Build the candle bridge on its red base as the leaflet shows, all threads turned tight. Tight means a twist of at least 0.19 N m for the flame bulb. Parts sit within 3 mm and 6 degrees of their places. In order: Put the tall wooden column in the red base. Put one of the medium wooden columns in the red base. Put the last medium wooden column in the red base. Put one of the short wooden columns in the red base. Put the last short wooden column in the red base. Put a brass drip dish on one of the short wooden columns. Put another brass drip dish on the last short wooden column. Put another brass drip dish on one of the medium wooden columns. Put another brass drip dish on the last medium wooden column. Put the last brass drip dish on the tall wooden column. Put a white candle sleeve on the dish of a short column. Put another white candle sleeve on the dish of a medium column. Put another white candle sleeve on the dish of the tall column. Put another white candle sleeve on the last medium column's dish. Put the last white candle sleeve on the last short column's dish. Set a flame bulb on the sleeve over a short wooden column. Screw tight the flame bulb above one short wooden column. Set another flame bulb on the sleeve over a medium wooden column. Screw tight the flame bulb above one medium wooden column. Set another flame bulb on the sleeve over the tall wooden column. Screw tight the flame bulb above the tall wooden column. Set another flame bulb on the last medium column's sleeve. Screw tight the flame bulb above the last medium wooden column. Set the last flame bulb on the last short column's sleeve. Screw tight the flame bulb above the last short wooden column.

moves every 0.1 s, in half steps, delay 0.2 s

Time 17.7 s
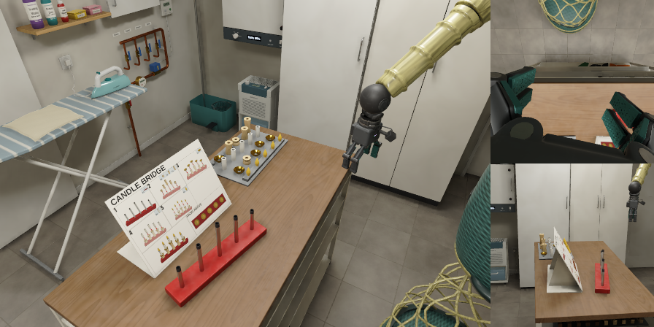C536 R596665473500600499424500435112e690538501

hold
R500496500
R500486500e500486500
R500474500e498472500
R500462498e498460500
R500454498e502456500
R500444500e506454498
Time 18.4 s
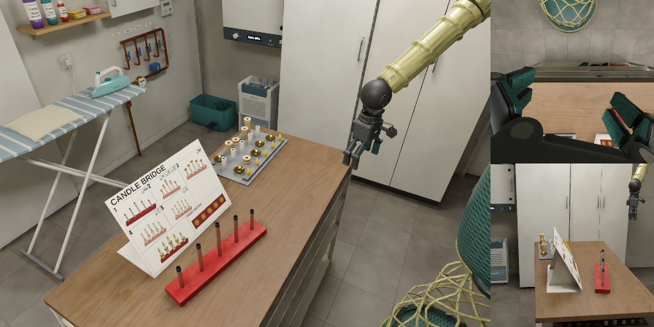C536 R596659473500600499424500435112e690532501

R500450500e504456498
R500456500e500458500
R500460500e498460500
R500460500e500460500
R500462498e498460500
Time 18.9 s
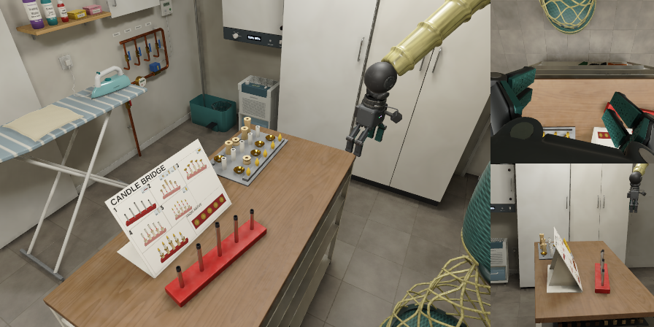C536 R596646473500600499424500435112e691520501

R500462498e498460500
R500460500e500460500
R500458500e502460500
R500462500e500462500
R500462500e500462500
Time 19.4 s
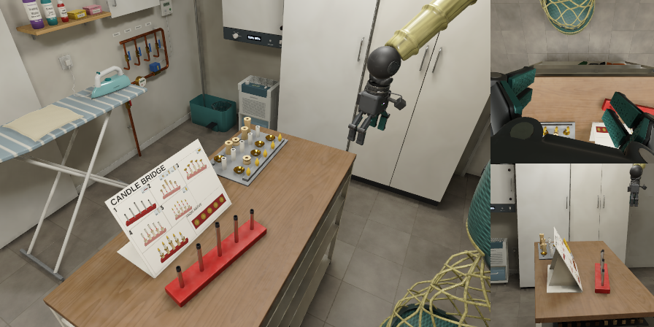C536 R596635473500600499424500435112e691510501

R500462500e500462500
R500464500e498462502
R500474498e492464501
R500488498e492478499
R500498500
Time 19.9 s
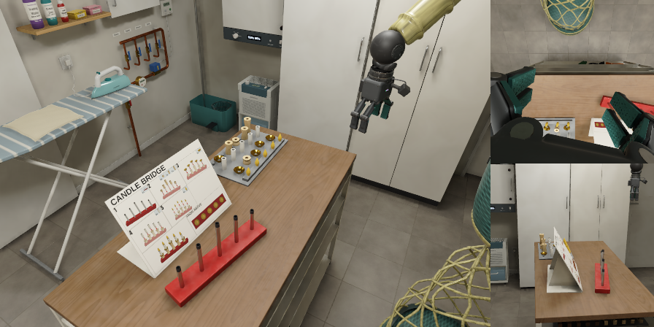C536 R596626473500600499424500435112e690499501

hold
hold
hold
hold
B500500503
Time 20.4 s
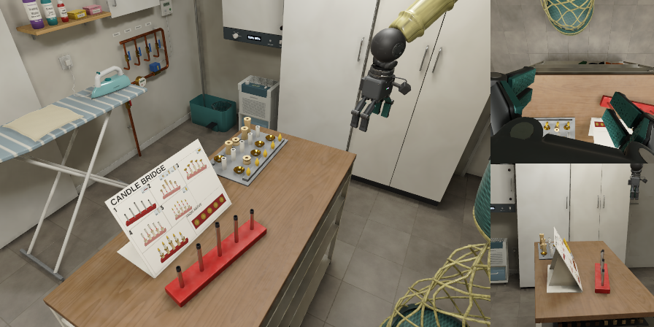C536 R596626473500600499424500435112e690499501

B500500510
B500500519
B500500528
B500500537
R498500496 B500500545
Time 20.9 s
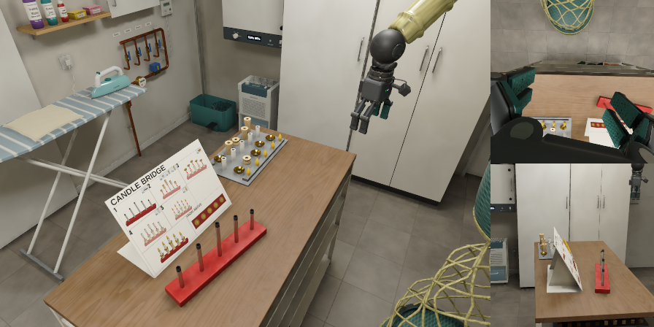C536 R593626467500600499428499431112e685499500

B500500553
B500500560
R498498498 B500500565
B500500571
B500500575
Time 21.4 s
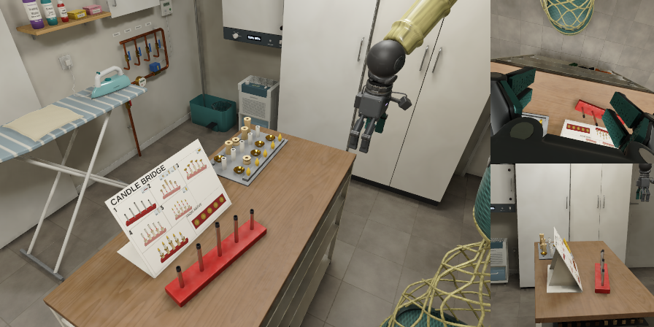C536 R584626441500600499443500418112e667499492

B500500579
B500500581
R500500498 B500500582
B500500582
B500500582
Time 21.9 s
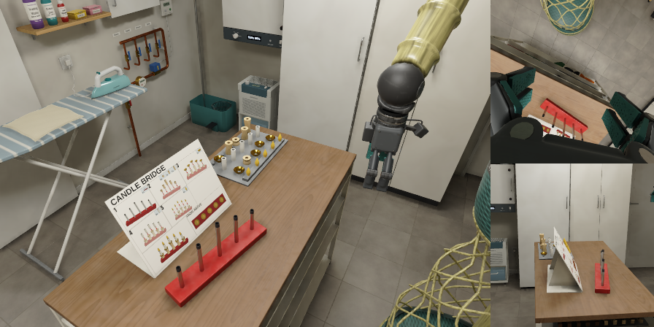C536 R580626402501600500470500405112e645499475

B500500580
B500500578
B500500574
B500500569
B500500563
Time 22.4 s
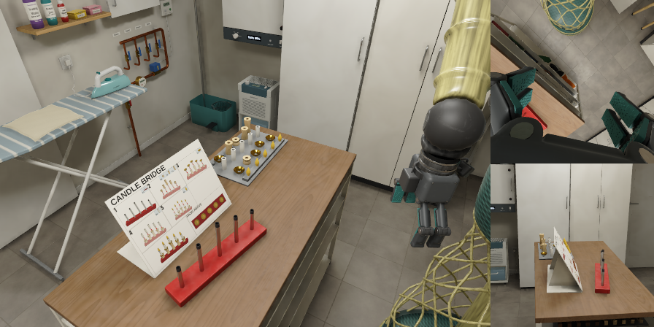C536 R588626363501600500499500400112e628499452

B500500557
R500500502 B500500550
B500500542
B500500533
R500498502 B500500525
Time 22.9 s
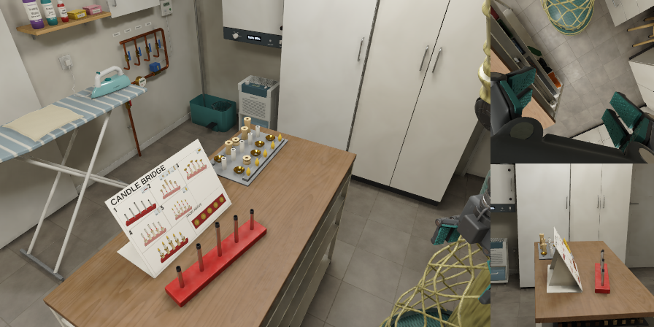C536 R599626338501600500519500402112e621499434

B500500516
R500500504 B500500507
B504500502
B512500500
B522500499
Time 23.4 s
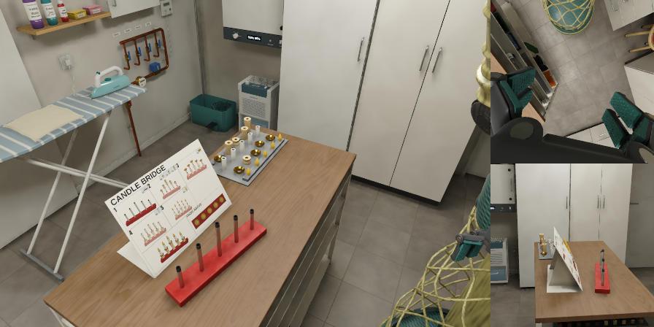C536 R603625333500600500525500403112e620499429

B531500499
B539500499
B546500500
B553500500
B559500500
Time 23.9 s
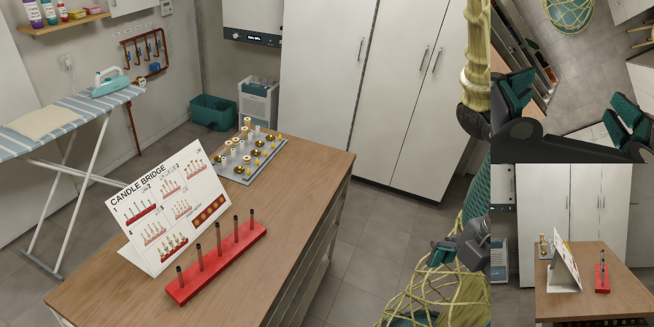C536 R586626328501600500525500403112e602499425

B562500499
B565500499
B566500500
B565500500
B563500500
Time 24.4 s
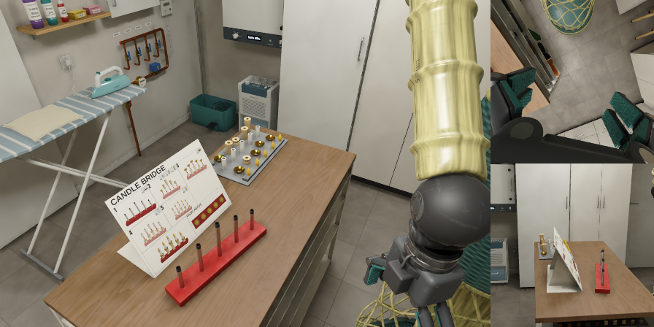C536 R553626320501600500524500403112e570499416

B560500500
B555500500
B550500499
R502498500 B542500500
B534500500
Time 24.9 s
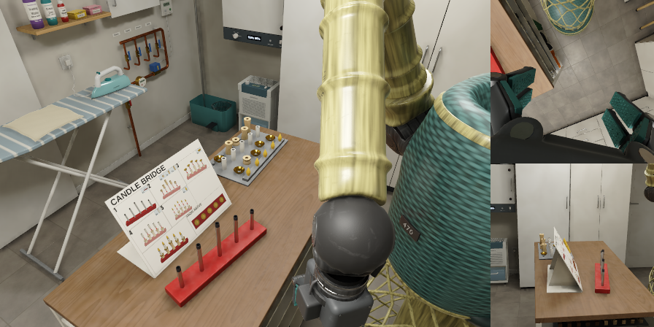C536 R522626312501600500524500403112e540499409

B525500500
B516500500
B507500499
B501500494
B499500485
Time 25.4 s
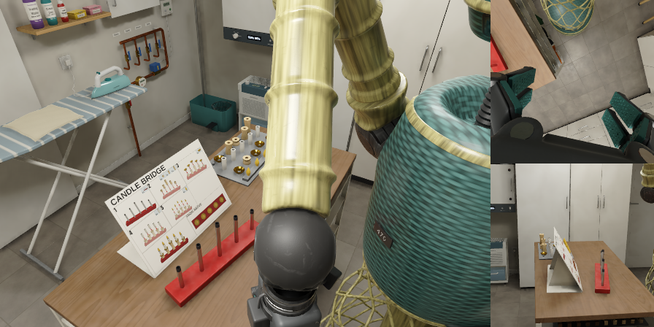C536 R511626309501600500524500403112e528499406

B500500473
R498500502 B500500462
R496500504 B500500452
B499500443
B499500435
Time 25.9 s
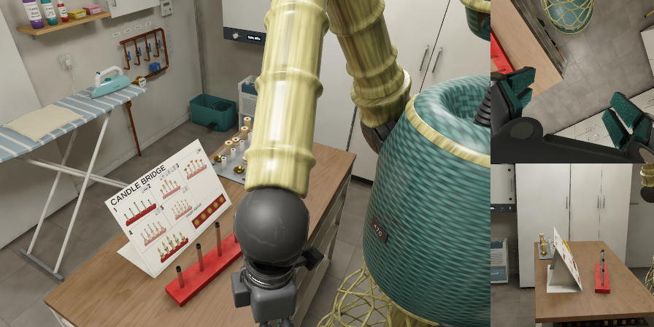C536 R503626322501600500513500401112e531499416

B500500430
B500500426
R498502502 B500500423
B500500421
B500500421
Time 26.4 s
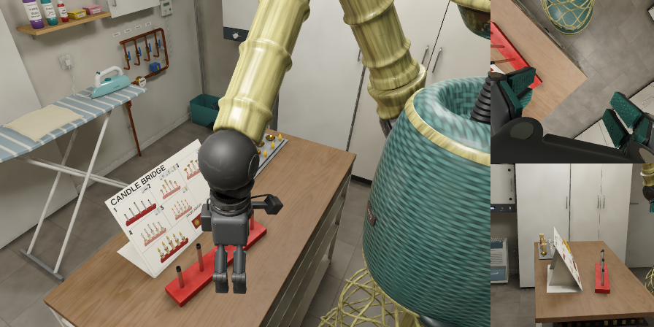C536 R491626356501600500487500401112e543499439

B500500423
B500500428
B500500433
B500500440
R500498498 B500500448
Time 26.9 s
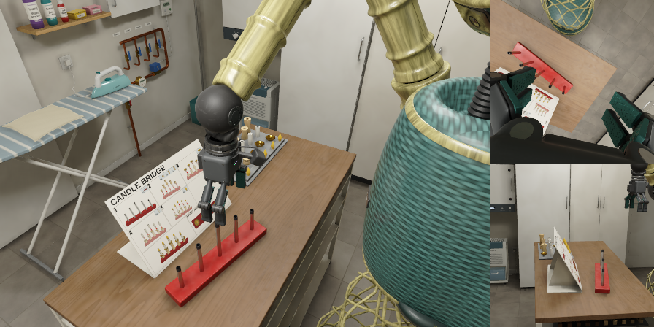C536 R488626394500600499460499408112e561499459

B500500458
R498500496 B500500468
B500500479
B500500490
R500500496
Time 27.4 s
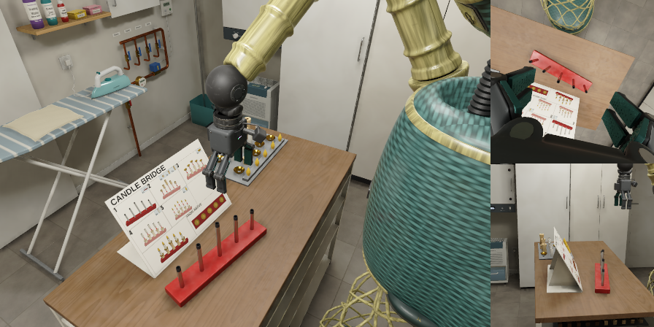C536 R491625413500600499447499415112e572499467

hold
hold
hold
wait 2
R496498502
R487492509498500502500
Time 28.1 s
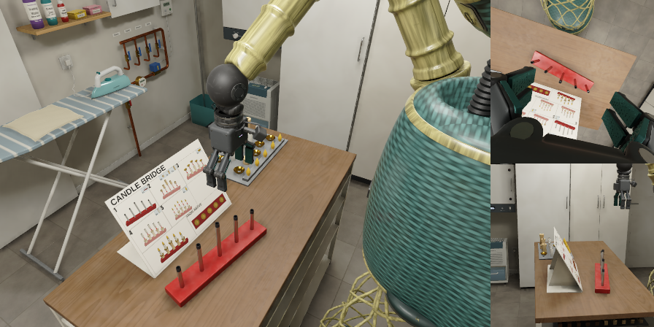C536 R491626413500600499446500416112e572498467

R477486518498498502500
R468480528496496504500
R459476537494498504500e496514548
R450472550494498506500e497520558
R443470564494496506500e497522564
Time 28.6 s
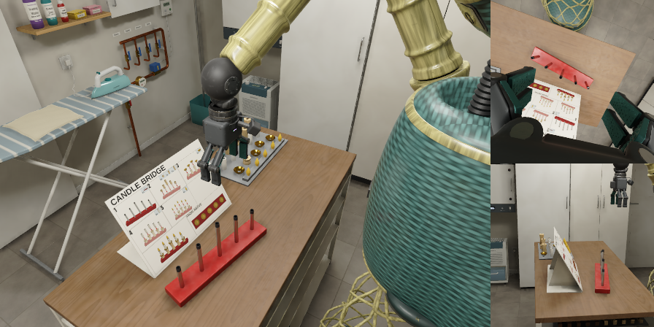C536 R486623416499600497448497415112e572499470

R438466575493496508500e499526570
R435466591493498508500e500530576
R433470609493500508500e504536581
R432472627495500510500e505542585
R437478646495500510500e507548591
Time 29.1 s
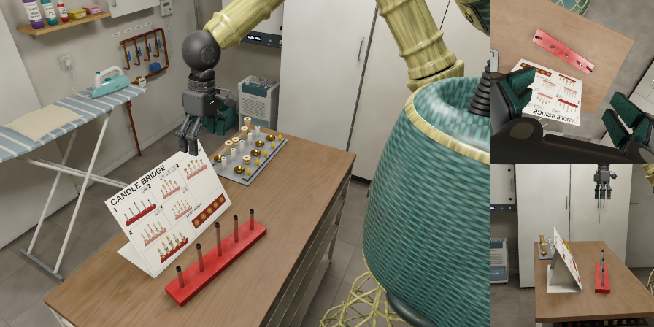C536 R469613438493599490451488414112e572508493

R443486662495502508500e511552593
R452496677498502506500e513558591
R461506692500504506500e517562592
R474518701500506504500e521566588
R488526712500506504500e523570586
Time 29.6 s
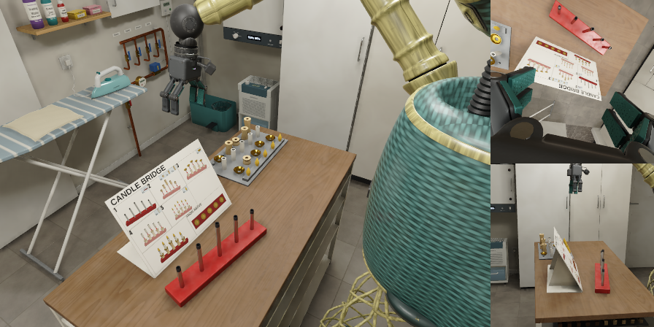C536 R454610481486598486451481415112e575524519

R499532723504506502500e526574584
R512538734506508500500e528578580
R528544737508510499500e530580575
R546552736510510497500e533580569
R565556728510512495500e535576563
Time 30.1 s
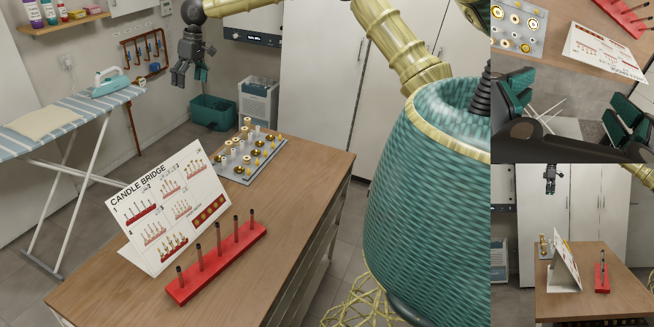C536 R454618541484598488446481418112e583545541

R580560713511512493500e536572555
R591560694509512491500e536566547
R599560672509510491500e535558541
R601556652507510489500e536554533
R596550628507510489500e532550529
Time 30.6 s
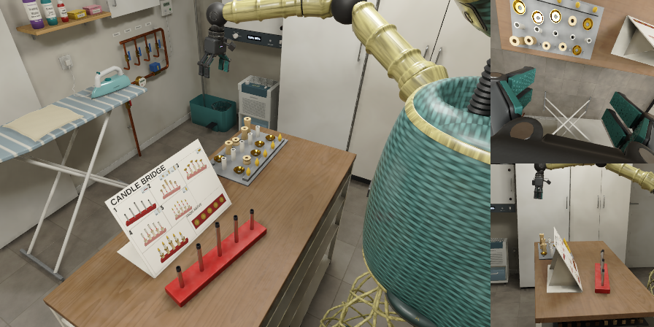C536 R475634599489599495437490423112e592564556

R590542605507508490500e528540526
R576534582505506490500e523530516
R559524561503506492500e513524511
R541514537502504494500e511516509
R523508518
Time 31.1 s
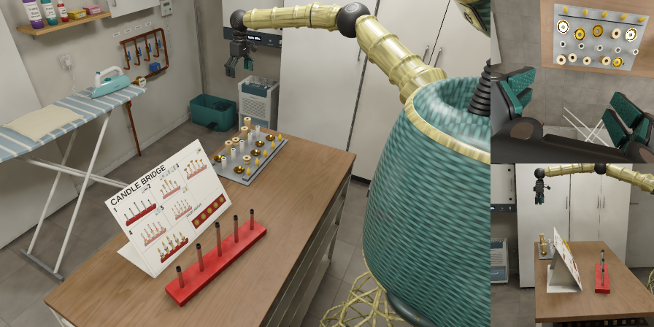C536 R500647629498600499431498427112e599575561

R506500504
hold
hold
hold
hold
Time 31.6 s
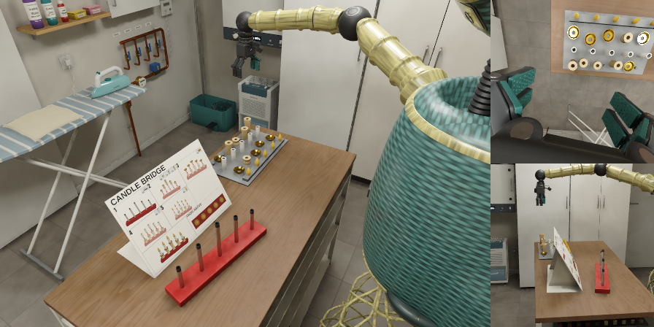C536 R504649633500600500430500428112e600576562

hold
R500496496
hold
hold
hold
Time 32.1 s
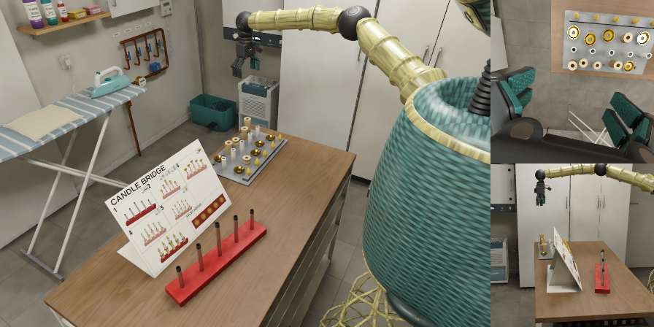C536 R504648633500600500430500428112e600576562

R500516498500500500460
R500538498500500500460
R500556498500500500460
R500566498500500500460
R502570498500500500474
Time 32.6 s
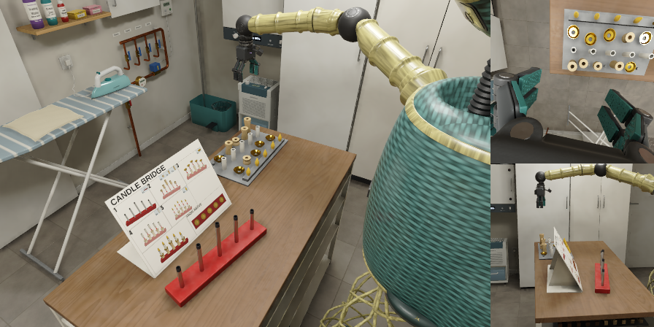C536 R504655633500600500430500428075e600579563

R500570498e498534506
R500570496e498536506
R500570496502500500500e498534506
R502570496
R502570496
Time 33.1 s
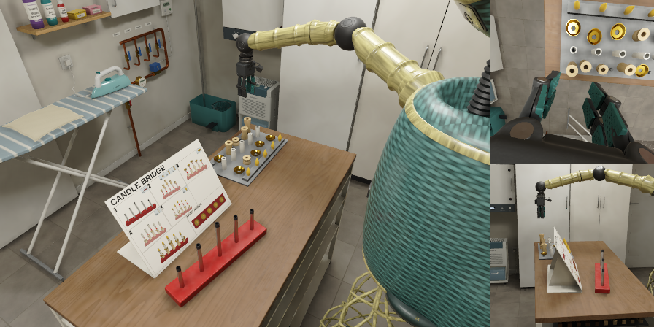C536 R505675633500600500430500428050e599588564

R500568496
R500570496
R500570498
R502570498e488540501
R500568498e488544501
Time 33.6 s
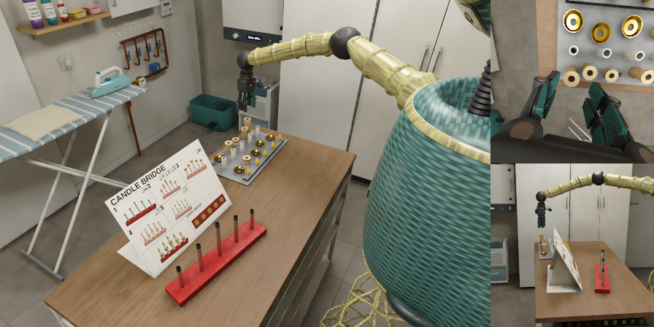C536 R505694632500600500430500428050e595596564

R500566498e488542499
R500554498e488534499
R500538498
R500518496
hold
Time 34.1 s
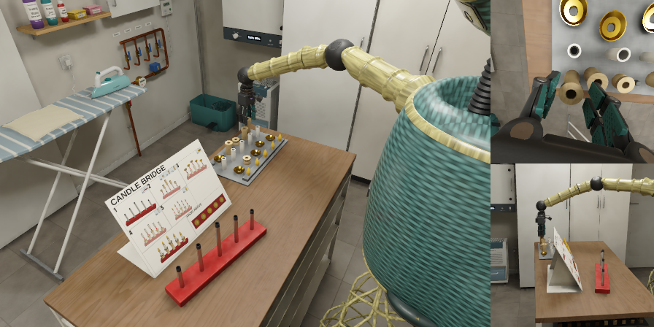C536 R505710632500600500430500429050e592606564

hold
hold
R500498500500500500460
R500498500500500500460
R498498498500500500460
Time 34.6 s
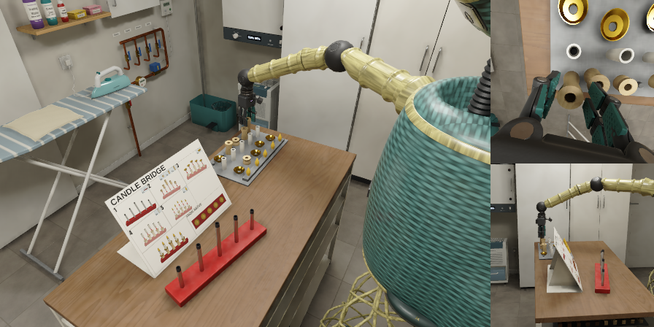C536 R505711632500600500430500429047e592606564

R498498498500500500490
R500496498500500500490
R500478498500500500490
R500454498
R500426498
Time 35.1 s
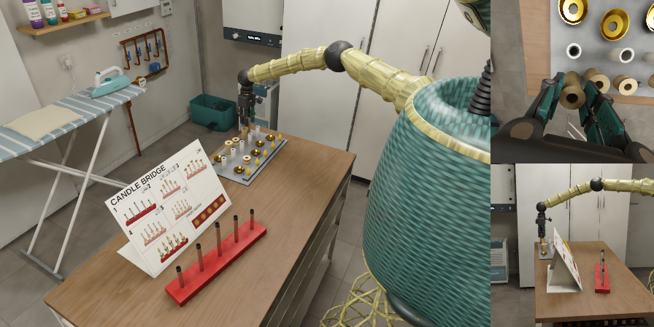C536 R505710632500600500430500429034e593605564

R500410496e522452504
R499414484e524452504
R497430466e524452504
R491444437e528448502
R487454411e530444500
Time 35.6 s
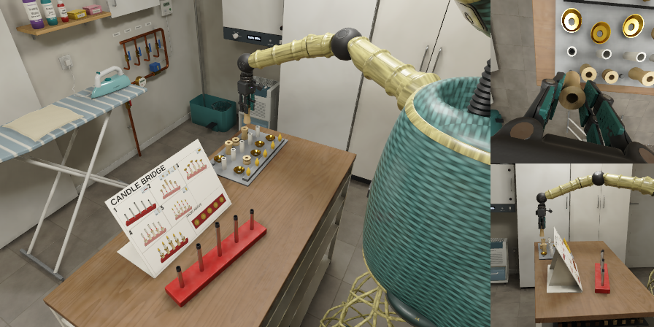C536 R505689629500600500430500428034e599593565

R484462396e528448498
R484466392e522458498
R484472392e514460495
R484476392e510466495
R482478390e505466492
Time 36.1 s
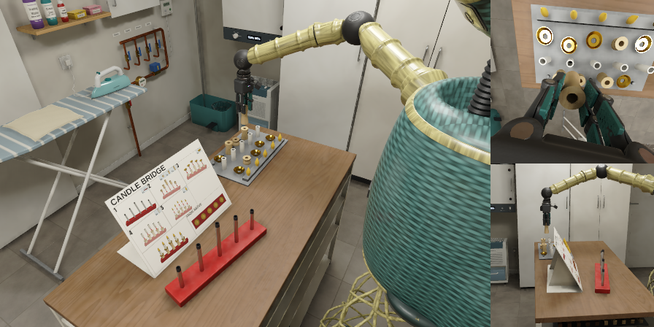C536 R500680603500600501430501428034e606579564

R482480390e499466490
R482480390e495470490
R484482390e491472489
R482482390e487472487
R482482390e481470484
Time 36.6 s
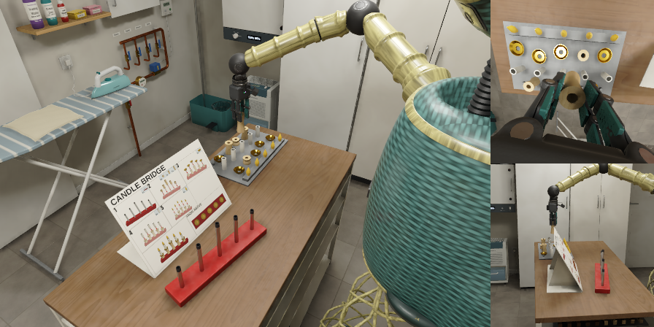C536 R496674574500600501430501428034e606570562

R482482390e479470482
R482482392e475472482
R484484392e473476482
R484482392e470472478
R484484390e466472475
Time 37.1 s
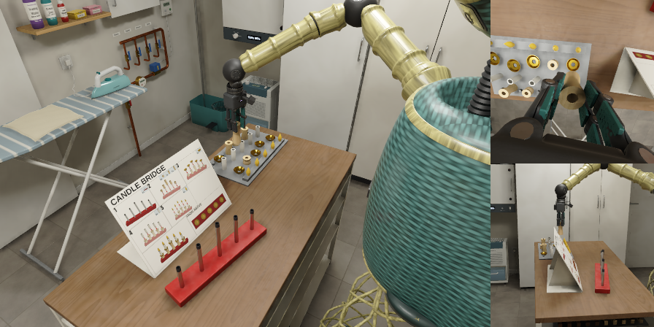C536 R491670545500600501430501428034e599562557

R482484390e464474475
R482484390e458474471
R484484392e456474469
R484484392e454474466
R484486390e453476464
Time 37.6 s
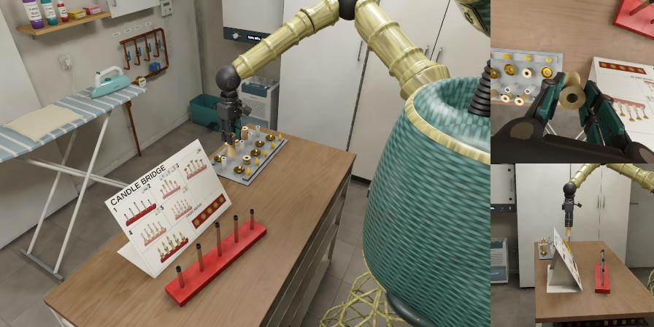C536 R487666516501600501430501428034e588555549

R484488390e451478460
R482486390e449478458
R482486392e449478456
R484486392e448480452
R484488392500500502500e450480450
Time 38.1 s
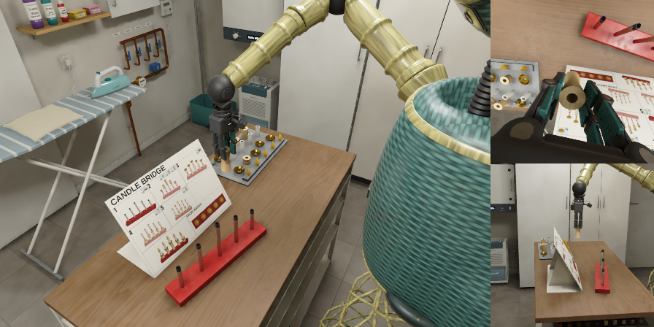C536 R482662487501600500430501428034e574548538

R484488392e448482446
R484488390e446484444
R484490390498500500500e446486442
R482492390e447488438
R484494392e447492436
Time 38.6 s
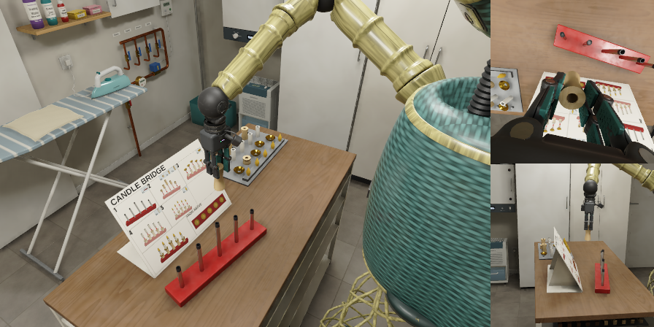C536 R477659457500600501430501428034e559543523

R486498397e449494436
R487504405e453498438
R489510429e464504453
R493514457e476508472
R497510482
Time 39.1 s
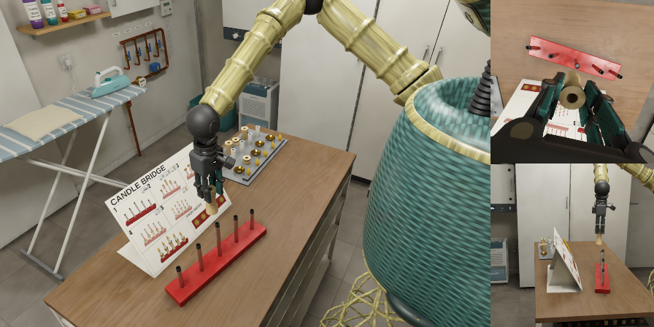C536 R473659432501600501430501429034e545542506

R500504496
hold
hold
hold
hold
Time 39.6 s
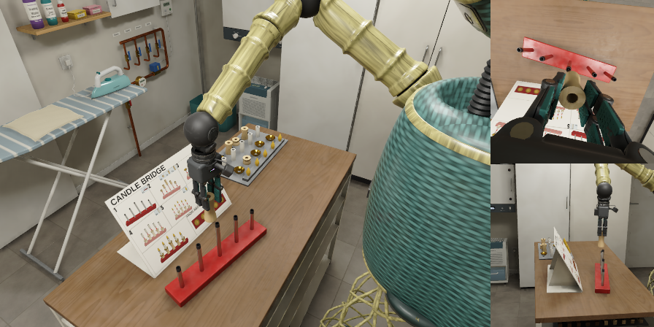C536 R473661430500600500430500428034e544543505

hold
R500502502
hold
R500500500
hold
hold
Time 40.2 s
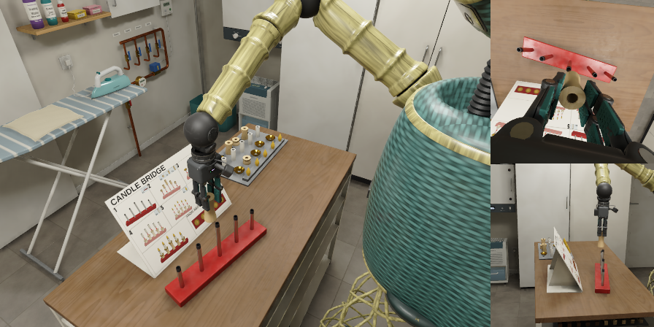C536 R473661430500600500430500428034e544543505

R510500499
R518500499
R522498500
R522498500
R514500499
R504500500
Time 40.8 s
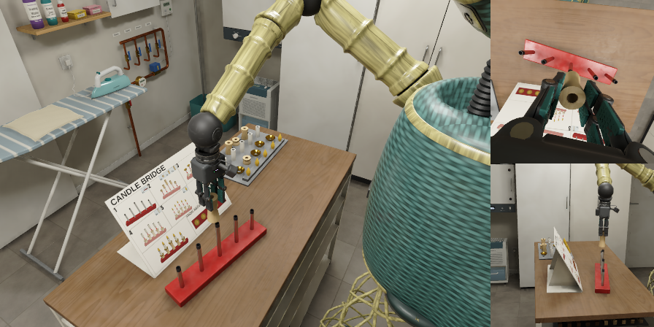C536 R476661430500600500430500428034e546541505

hold
hold
R500514502e495512508
R500528502498500502500
R500532502
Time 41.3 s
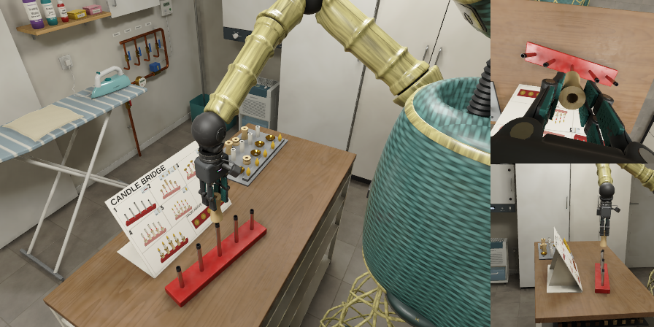C536 R478661430500600500430500428034e545541506

R500526500
R502532498
R500544498e482524499
R500566500e474536498
R500582502e467540489
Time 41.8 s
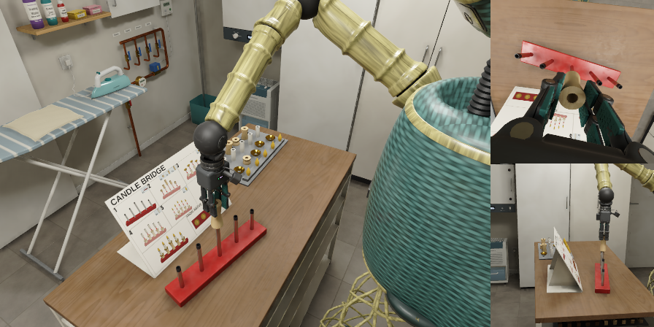C536 R478670430500600499430499429034e542546505

R500588500e465542485
R500588498e467546487
R500588500e467548483
R502582500e471542486
R502564500e477536488
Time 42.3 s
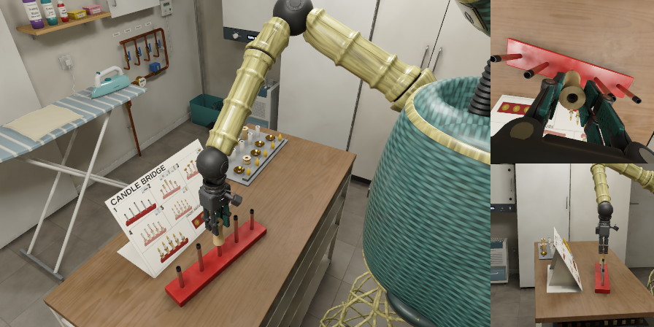C536 R477693430500600499430499429034e533559502

R500544500
R500522500
hold
hold
hold
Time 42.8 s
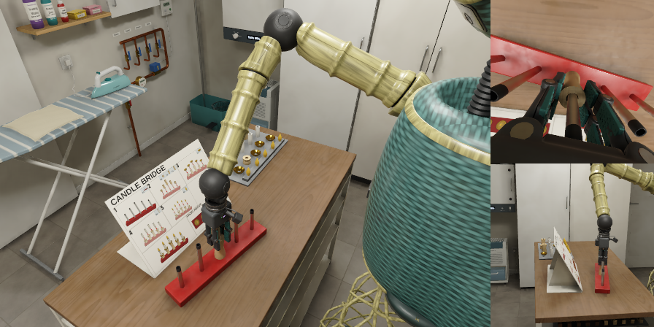C536 R477705430500600499430499429034e529564500

R502500498500500500514
hold
R500500500
hold
R500488500
